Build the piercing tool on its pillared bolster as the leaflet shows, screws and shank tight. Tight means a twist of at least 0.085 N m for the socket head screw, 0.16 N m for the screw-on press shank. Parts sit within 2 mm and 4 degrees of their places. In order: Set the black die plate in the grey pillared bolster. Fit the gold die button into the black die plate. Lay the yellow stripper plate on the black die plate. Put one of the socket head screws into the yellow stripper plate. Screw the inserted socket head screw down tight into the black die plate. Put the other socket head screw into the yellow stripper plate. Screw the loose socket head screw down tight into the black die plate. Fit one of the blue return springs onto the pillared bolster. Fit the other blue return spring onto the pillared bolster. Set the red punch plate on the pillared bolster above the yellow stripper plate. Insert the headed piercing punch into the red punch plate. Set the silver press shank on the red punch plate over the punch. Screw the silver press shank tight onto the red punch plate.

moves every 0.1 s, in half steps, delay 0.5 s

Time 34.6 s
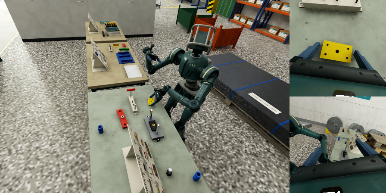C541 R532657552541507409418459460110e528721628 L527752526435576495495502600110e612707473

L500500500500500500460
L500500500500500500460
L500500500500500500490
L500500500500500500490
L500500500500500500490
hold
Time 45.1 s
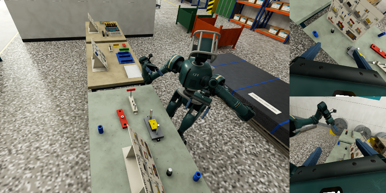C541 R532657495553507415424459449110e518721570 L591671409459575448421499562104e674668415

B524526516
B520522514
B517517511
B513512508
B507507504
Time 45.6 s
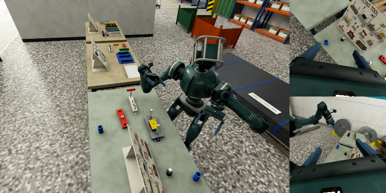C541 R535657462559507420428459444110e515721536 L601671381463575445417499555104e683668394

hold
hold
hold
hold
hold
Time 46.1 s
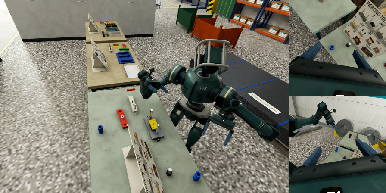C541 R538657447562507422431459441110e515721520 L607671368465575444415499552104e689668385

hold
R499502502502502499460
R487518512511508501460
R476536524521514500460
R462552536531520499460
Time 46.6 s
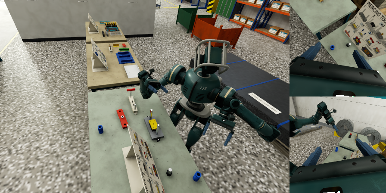C541 R538657447562507422431459441110e515721520 L607671369465575443415499552104e689668385

R454562542538524502460
R453566547542526500460
R452568549542528500460
R452568549542528502500e499482569
R452568551542528502500e501480560
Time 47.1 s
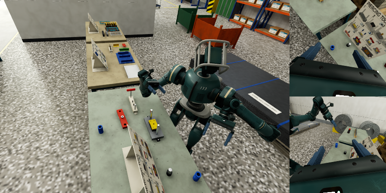C541 R534662451556516419426466442084e514721526 L607671369465575443415499552104e689668385

R454566551542528500500
R453568553544528500500
R453566553542526500500
R453564553542526500500e503460562
R453564555542528502500e502448566
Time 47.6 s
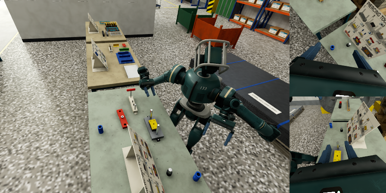C541 R520682466532552421411487455035e513716550 L607671369465575443415499552104e689668385

R454564557542528502500e501448556
R456564556542526500500e503442553
R456564556542526500500e500438544
R456564558542528502500e498446530
R456564558542528500500e497438526
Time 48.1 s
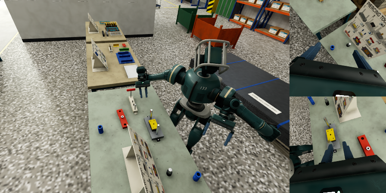C541 R507701481513580442402500478031e513706567 L607671369465575443415499552104e689668385

R456564558542526500500e494444516
R458566556540526501500
R467558543530520502500
R479544529520512503500
R492524515511506501500
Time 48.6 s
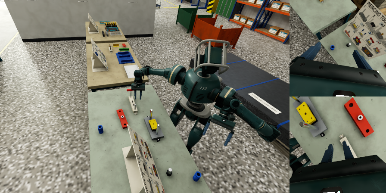C541 R496717495503596473400503502031e514694576 L607671369465575443415499552104e688668385

hold
R500500500
R500500500
R500502500
R500516500
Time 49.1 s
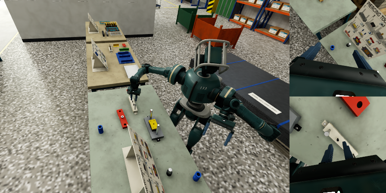C541 R487732507499600500402499521031e512688577 L607671369465575443415500552104e689668385

R502532499
R502542501
R501546502
R501538502
R500528500
R502514499
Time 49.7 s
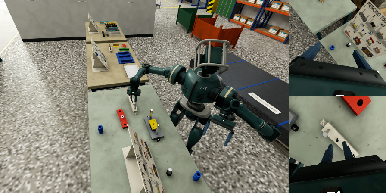C541 R487734507499600501402499521031e512689577 L607671369465575443415499552104e689668385

hold
hold
R500500500500500500469
hold
hold
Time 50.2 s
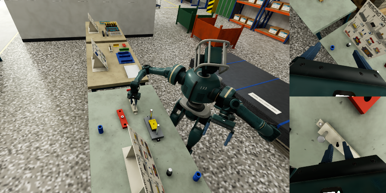C541 R488744508499600501402499521031e514692577 L607671369465575443415499552104e689668385

hold
hold
hold
hold
hold
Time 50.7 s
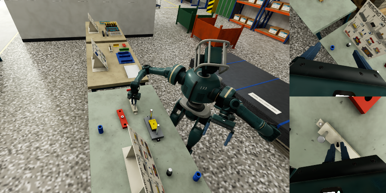C541 R488744508499600501402499521013e514692578 L607671369465575443415499552104e689668385

R499470498
R499440498
R503414495500498500500
R509400489502496499500e482486480
R521402473502490499500e474500462
R533412457499482498500e467504445
R547434439499476498500e463506429
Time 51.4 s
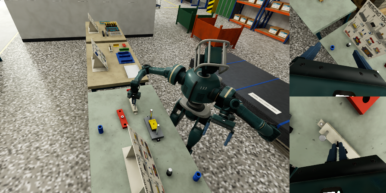C541 R488740507499600501402499521008e513691577 L607671369465575443415500552104e689668385

R556454426500472500500e462496419
R562474418500468500500e466486418
R565488415500466500500e471486413
R566498412500466500500e475484414
R566504412498466499500e482482416
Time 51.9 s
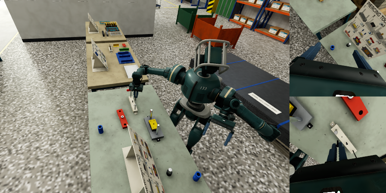C541 R495714498500600501400500508008e506689565 L607671369465575443415500552104e688668385

R564514413498466499500e487476418
R562528418499468498500e493474419
R554550428500472500500e498482434
R545568441498476501500e503500447
R527568463498484499500
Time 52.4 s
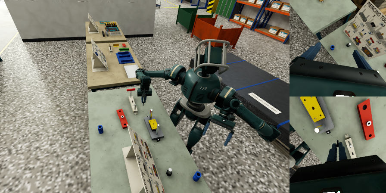C541 R513711474499600501403500477008e498685541 L607671369465575443415500552104e688668385

R512558484
R503536495
R500512500498500501500
R500500500
hold
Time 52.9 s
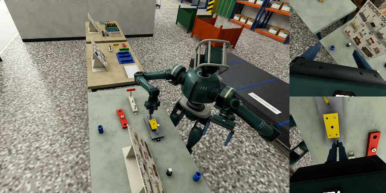C541 R526725457499600501411500454008e498682524 L607671369465575443415499552104e689668385

hold
R499504498
R501510498
R501512498
R500510500
R500510500
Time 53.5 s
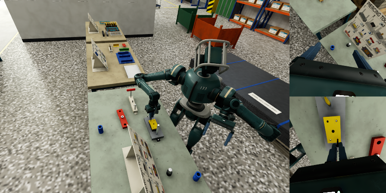C541 R526729456499600500411500453008e498685524 L607671369465575443415499552104e689668385

R500512500
R500512500
R500510500
R500510500
R500512500
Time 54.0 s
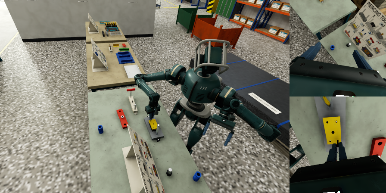C541 R527731456500600500411500453008e498686524 L607671369465575443415499552104e689668385

R500512500
R500512500
R500510500499500498500
R500510500
R499510498
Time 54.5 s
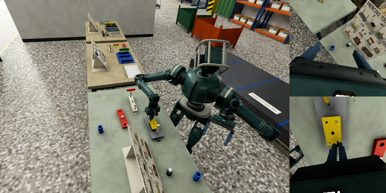C541 R527735456500600500411500453008e499687525 L607671369465575443415499552104e689668385

R499512498
R500512500
R502512499
hold
R501504498
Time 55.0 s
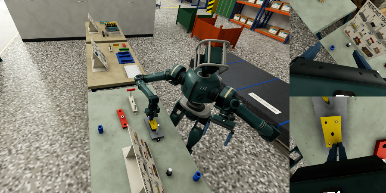C541 R527738456500600500411500454008e499689525 L607671369465575443415499552104e689668385

hold
R500500500
hold
hold
hold
hold
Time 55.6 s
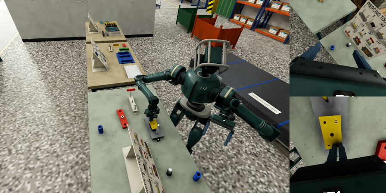C541 R526740456500600500411500454008e499689525 L607671369465575443415499552104e689668385

hold
R501500498500542500500
R501500498500584500500
R501500498500600500500
R501500498500602500500
R501500498498602501500
R501500498498602501500
R501500498498602501500
R501500498498604501500
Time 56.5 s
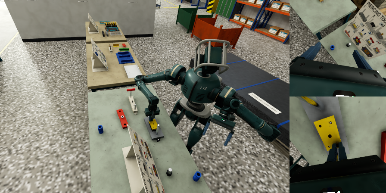C541 R526740456500600501402500483008e499690525 L607671369465575443415500552104e689668385

R501500498498604501500
R501500498498600499500
R501500498498602499500e502506499
R501500498498604501500
R501500498500602500500
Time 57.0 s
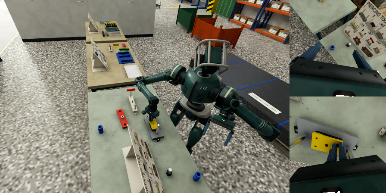C541 R526740457500600501430499571008e500694525 L607671369465575443415499552104e689668385

R501500498499594498510
R501500498498560499508
hold
hold
hold
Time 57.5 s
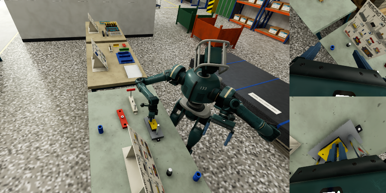C541 R526740457500600501519499598008e501696525 L607671369465575443415499552104e689668385

R500498500
R499496502500494500500
R499496502500456500500
R500500500500416500500
R500502500501398502500
R500500500501394502500
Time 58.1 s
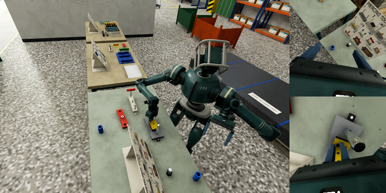C541 R527740456500600500560500580016e502698525 L607671369465575443415499552104e689668385

R500498500500394500500
R500500500502394499500
R500500500500394500500
R500500500500394500500
R501500502500396500500
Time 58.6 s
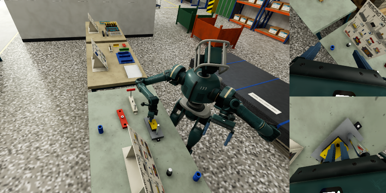C541 R526739457500600500502500600016e501696525 L607671369465575443415499552104e688668385

R500500500500396500500
R500500500500394500500
R500500500501394502500
R500500500501394502500
R500500500500394500500e498484499
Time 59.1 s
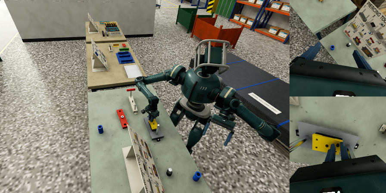C541 R526739457500600500416500555016e500693526 L607671369465575443415499552104e689668385

R500500500502394499500
R498500501500394500500
R500500500500394500500
R500500500500394500500
R500500500500394500500
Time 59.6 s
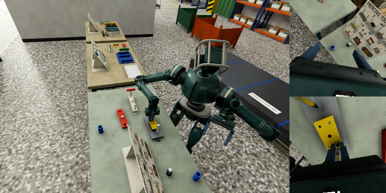C541 R527739457500600500405500468016e499691525 L607671369465575443415499552104e689668385

R500500500502394499500
R500500500502394499500
R500500500500394500500
R500500500500394500500
R500500500500394500500
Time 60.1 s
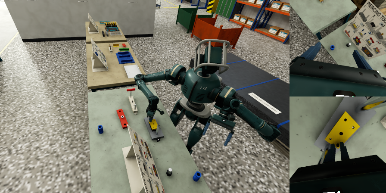C541 R526739457500600500487500401016e498687526 L607671369465575443415499552104e689668385

R500500500500394500500
R500500500501402502500
R500500500501440502500
R500500500500480500500
hold
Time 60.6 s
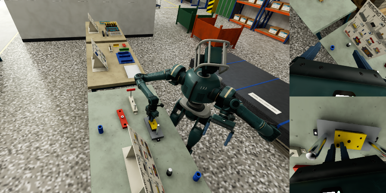C541 R526739457501600500577500436016e498685526 L607671369465575443415499552104e689668385

R500500500500500500484
hold
hold
hold
hold
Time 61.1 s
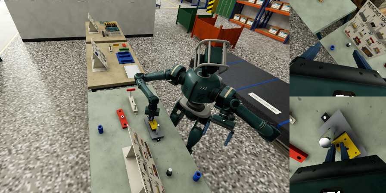C541 R526739457500600500599500488016e498684525 L607671369465575443415499552104e689668385

hold
R500500500500544500500
R500500500500590500500e500500500
R500500500500604500500
R500500500500604500500
R500500500500606500500
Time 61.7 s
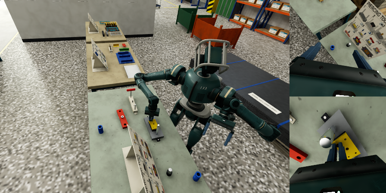C541 R526739457500600500599500488008e498685525 L607671369465575443415499552104e689668385

R500500500498606501500
R500500500498606501500
R500500500500606500500
R498500501500606500500
R498500501498606501500e501504502
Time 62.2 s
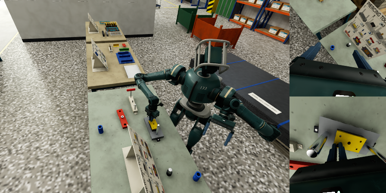C541 R527739457500600501558501418008e498686525 L607671369465575443415499552104e689668385

R498500501498604501500
R500500500500604500500
R500500500500606500500
R500500500498606501500
R501500502498606501500
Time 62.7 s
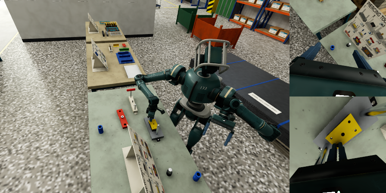C541 R527739456500600501471501404008e499688525 L607671369465575443415499552104e689668385

R501500502499604498500
R501500502499604498500e501504502
R501500502500606500500
R500500500500606500500
R500500500500606500500
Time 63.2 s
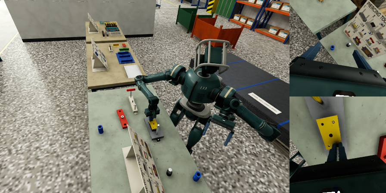C541 R526740456500600500401500483008e499691526 L607671369465575443415499552104e689668385

R500500500500606500500
R502500499499606498500
R502500499499604498500
R502500499500604500500
R502500499500606500500
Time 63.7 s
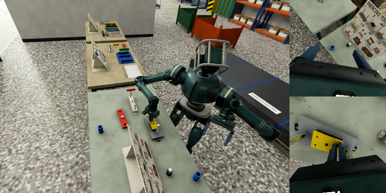C541 R526740456500600500426500567008e500693526 L607671369465575443415499552104e689668385

R502500499499598498510
R502500499498562499508
hold
hold
R498500501502492499500
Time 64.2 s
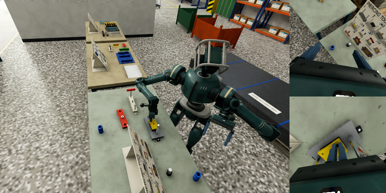C541 R526740457500600501526499597008e501698525 L607671369465575443415499552104e689668385

R500500500502456499500
R500500500500416500500
R500500500500396500500
R500500500500394500500e494480500
R500500500500396500500
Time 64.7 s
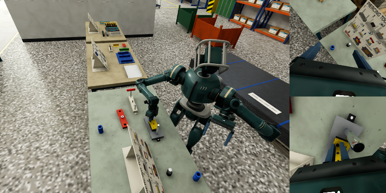C541 R527740457500600500559500581016e502699525 L607671369465575443415499552104e689668385

R500498500500394500500
R500500500500394500500
R500500500500394500500
R500500500500394500500
R500500500498394501500
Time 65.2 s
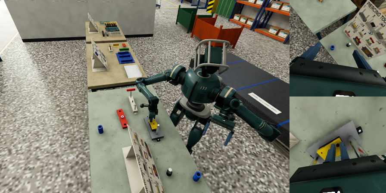C541 R527740456501600501490499600016e501696525 L607671369465575443415499552104e689668385

R500500500500394500500
R500500500501396502500
R500500500500394500500
R500500500500394500500
R498500501500394500500
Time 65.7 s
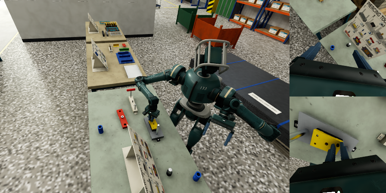C541 R527740456500600500407500536016e500692526 L607671369465575443415499552104e689668385

R500500500500394500500
R500500500500396500500
R500500500500396500500
R500500500500394500500
R500500500502394501500e497484497
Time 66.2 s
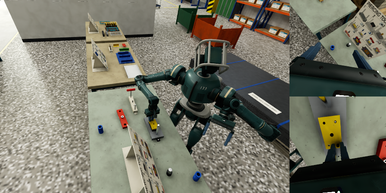C541 R527740456500600500420500440016e499689526 L607671369465575443415499552104e689668385

R500500500501394502500
R500500500500394500500
R500500500502394499500
R500500500502394499500
R500500500500394500500
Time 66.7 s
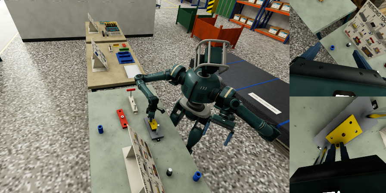C541 R527740456501600500498500400016e499688526 L607671369465575443415499552104e689668385

R500500500500402500500
R500500500500440500500
R500500500500478500500
hold
R500500500500500500484
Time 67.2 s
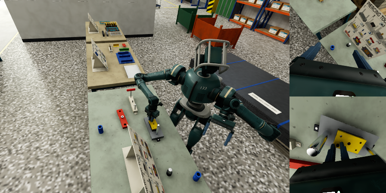C541 R527740456500600501588500453016e498684525 L607671369465575443415499552104e689668385

hold
hold
hold
hold
hold
